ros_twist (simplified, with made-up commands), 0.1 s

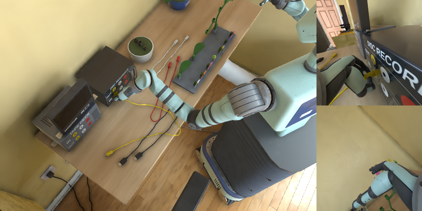R 486 -128 326, 7 99 12, 98 -9 19, 81, tips 13 -10 103, 18 89 104, 3 90 105. L 452 601 28, 51 31 -80, 49 -87 -2, 1, tips 11 -29 88, 15 -49 92, 5 -37 52. Base. Camera -210 701 1182, 41 -20 -89, -44 -90 0

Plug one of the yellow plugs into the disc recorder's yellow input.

right_twist: {linear: {x: 0.000, y: 0.000, z: 0.000}, angular: {x: 0.00, y: 0.00, z: 0.00}}
right_gripper: {position: 0.081}
right_thumb: {thumb_x: 0.000, thumb_y: 0.000, thumb_z: 0.000}
right_index: {index_x: 0.000, index_y: 0.000, index_z: 0.000}
right_middle: {middle_x: 0.000, middle_y: 0.000, middle_z: 0.000}
left_twist: {linear: {x: 0.000, y: 0.000, z: 0.000}, angular: {x: 0.00, y: 0.00, z: 0.00}}
left_gripper: {position: 0.000}
left_thumb: {thumb_x: 0.000, thumb_y: 0.000, thumb_z: 0.000}
left_index: {index_x: 0.000, index_y: 0.000, index_z: 0.000}
left_middle: {middle_x: 0.000, middle_y: 0.000, middle_z: 0.000}
cmd_vel: {linear: {x: 0.000, y: 0.000}, angular: {z: 0.00}}
